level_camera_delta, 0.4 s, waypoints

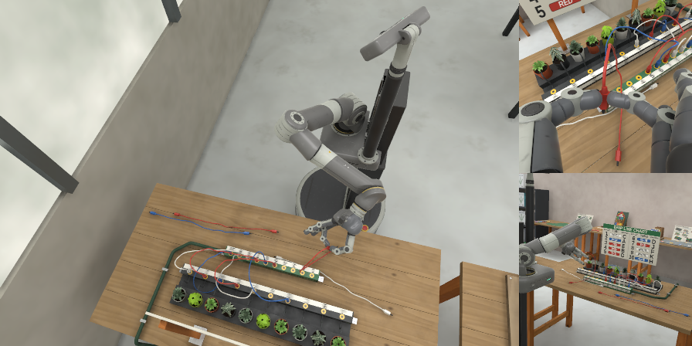R 151 1315 406, -61 53 -59, -63 14 77, 5, tips 0 -17 158, 30 99 175, 0 12 160, -30 95 176. Base. Camera 1547, -8 86 50, 100 9 0

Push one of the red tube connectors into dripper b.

R481572370480492530495t500516489i500500500m500475482r500500500 B500500500
